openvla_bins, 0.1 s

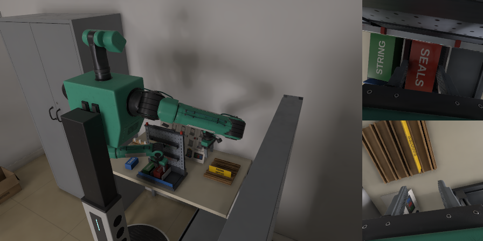R 187 218 1607, 8 86 50, -59 45 -67, 59. L -142 327 1645, 2 69 72, 87 35 -36, 55. Base. Camera 1149, -4 -88 -48

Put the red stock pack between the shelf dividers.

128 128 128 128 128 128 137 128 131 130 128 128 128 123 128 128 128
